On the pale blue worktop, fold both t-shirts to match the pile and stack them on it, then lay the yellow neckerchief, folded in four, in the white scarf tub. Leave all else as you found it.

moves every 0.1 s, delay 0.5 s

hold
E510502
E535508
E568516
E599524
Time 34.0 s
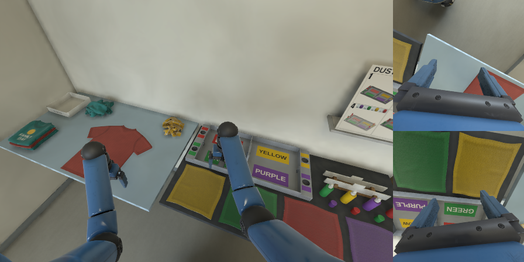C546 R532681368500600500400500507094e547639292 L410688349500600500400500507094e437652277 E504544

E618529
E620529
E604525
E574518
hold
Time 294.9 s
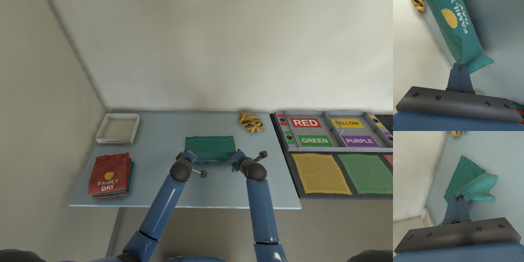C551 R549691364488565575563563456003e557658240 L495691364511565576437563455003e453658248 E500550

hold
hold
hold
hold
R500500500 L500500500
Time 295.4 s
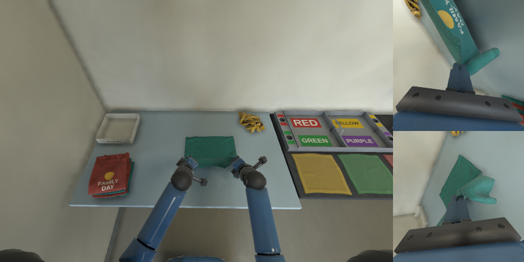C551 R549693360489564576566561457003e557658236 L495692360511564576433561457003e452658245 E500550

hold
hold
hold
hold
hold
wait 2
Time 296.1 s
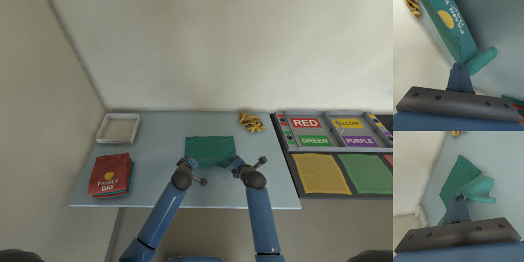C551 R549693360489564576566561457003e557658236 L495692360511564576433561457003e452658245 E500550

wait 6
R500501500
R500505497 L502500497
R501511493 L504501494
R502517488 L506501492
R502522485 L506501490
R501524485 L503501489
R499524485 L501502488
R493522487 L496503489
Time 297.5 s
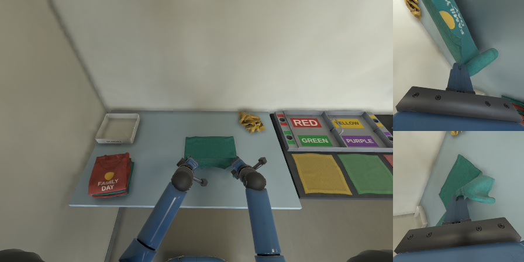C551 R549695359489564576566561457003e557658234 L496693359511564576433561457003e452658244 E500550

R486519488 L490503492
R480516490 L486502494
R477513492 L484502494
R475511493 L482503494
R475511493 L480504494
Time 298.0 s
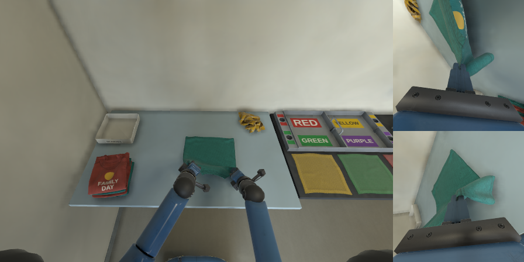C551 R549707352489564576566562457003e557657229 L497694354511564576433561457003e450658242 E500550

R478511493 L479506493
R482510493 L479510492
R488507494500499501500 L482516492500501499500
R493504495500498501500 L486522493
R497504495500498502500 L491525493500501499500
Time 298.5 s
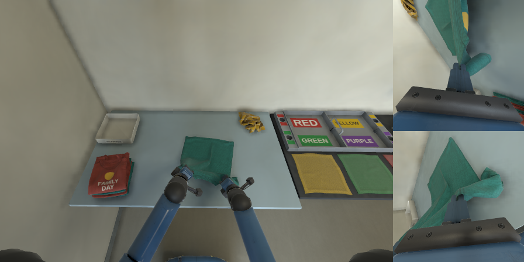C551 R537715347490564576566561457003e559657227 L489695350511564576433561457003e447658235 E500550

R501505494500499503500 L497525492500501498500
R509505493499501503500 L506523490500500496500
R516505492499502504500 L514520489500498495500
R522504492499502505500 L519517489499498496500
R525504492499502504500 L521515490499498496500
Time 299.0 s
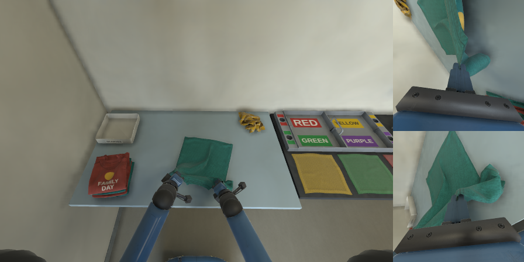C551 R530719344487564576566563459003e561657227 L479706346513564575434562458003e444657227 E500550

R525505491499502505500 L521515490499498495500
R523505491499503506500 L520515489499497494500
R519505492499505508500 L517514490498496491500
R514505493499506509500 L512512491497494489500
R511505493498506509500 L509510492498494490500
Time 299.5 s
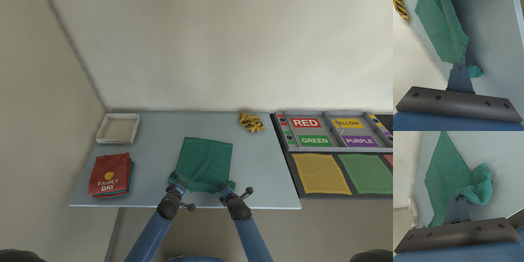C551 R539722339484564575560567456003e559656221 L487717340516564575440567456003e443657228 E500550

R508505494498506508500 L507508493498495492500
R505504496498504507500 L505505495498497494500
R503502497499503505500 L503503496499498495500
R502501499
hold
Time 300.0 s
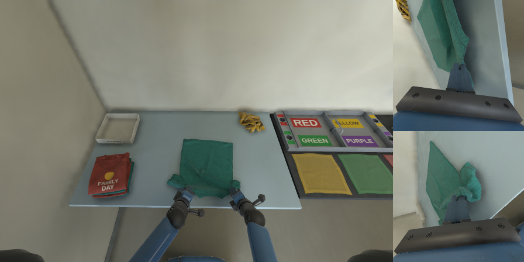C551 R548725335481563575545574449003e555655218 L495724335519563575456574449003e442657229 E500550

hold
hold
hold
hold
L500500500500499500500
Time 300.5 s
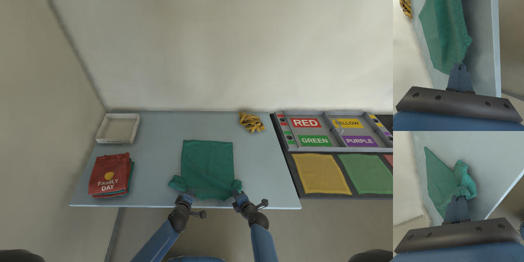C551 R550726334480563575536576446003e554655217 L496726333521563575463576446003e442657229 E500550

R500500499
R497501498499500502500 L499502499499499498500
R493501496498501505500 L498505498498499495500
R489503495497502508500 L497507497498498493500
R486504493497503509500 L497508496498497491500
R484504493497503510500 L497508496497496490500
R484505493497503510500 L497508497497496490500
R484505494497503509500 L498507497497497491500
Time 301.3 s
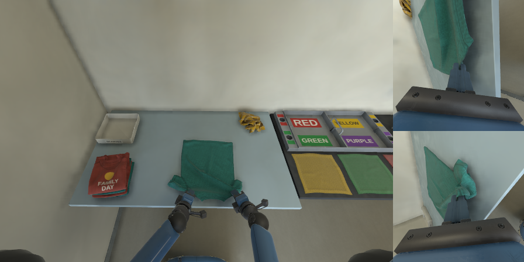C551 R549727333478563574535576445003e555655217 L496726333522563574465576445003e442657229 E500550

R483505494497502508500 L497506497497498492500
R483505494497502507500 L497505497497498493500
R484506494497502507500 L497505498497498494500
R484506494497502507500 L498504498497498493500
R487505495497502507500 L498503499497497492500
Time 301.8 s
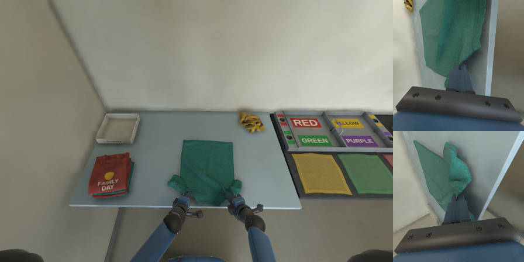C551 R542729330472563572519577440003e556655216 L495730332528563573481578440003e442657228 E500550

R497505497497502505500 L498503499497497495500
R508504501499502503500
R515502503
R518502503 L500500500500499500500
R518501503500501499500
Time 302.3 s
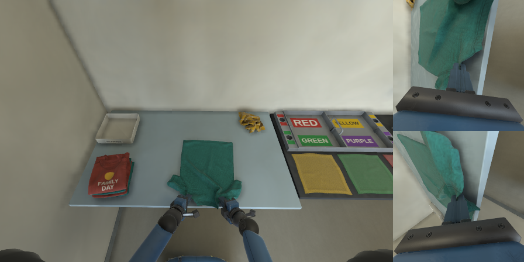C551 R532732326466563570504575434003e559655217 L493733330534562570496576435003e443657227 E500550

R518500502499502498500 L499500500500499501500
R517500502 L499500500500498502500
R514500502500501498500
R511500501 L500499500500499501500
R508500500500501499500
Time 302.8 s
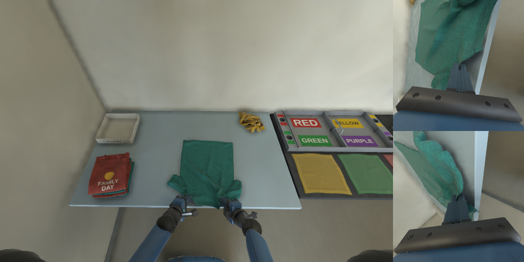C551 R538734327465563570500574433003e556655218 L493734330534563570500574433003e443657227 E500550

L500500500
hold
hold
hold
hold
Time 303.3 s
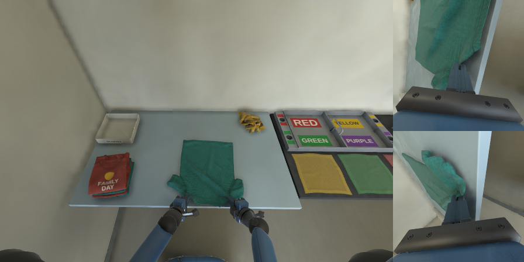C551 R545734328468564570500574433003e553656219 L493734330531564571500574433003e442657227 E500550

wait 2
L499500498
R499499499 L498500495
R498499498 L498500493
R498500497 L498499492
R498500497 L498499492
R498500497 L498500493
R498500498 L499500495
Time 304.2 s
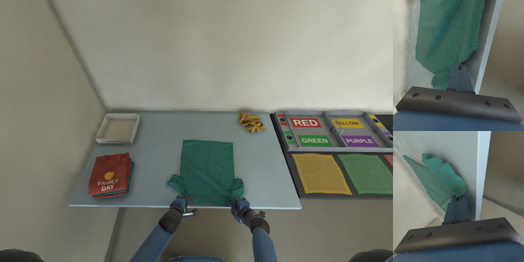C551 R546734328469564570500574433003e553655218 L492734329531564571500574433003e442657226 E500550

R499500499 L499500496
hold
hold
hold
hold
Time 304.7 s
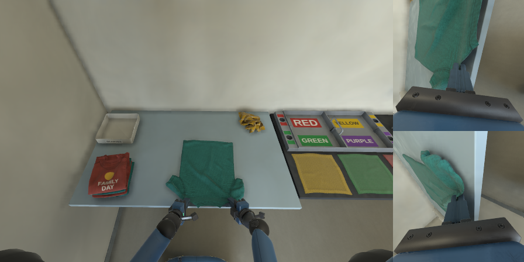C551 R545734326469564570500574433003e554655217 L491734326531564571500574433003e440656223 E500550

hold
R500496503500500500519 L500496503500500500519
R500493505 L500494505
R500495504 L501495504
R500498500 L500498500
R501499490 L499499490
R503499480500501500500 L497499481
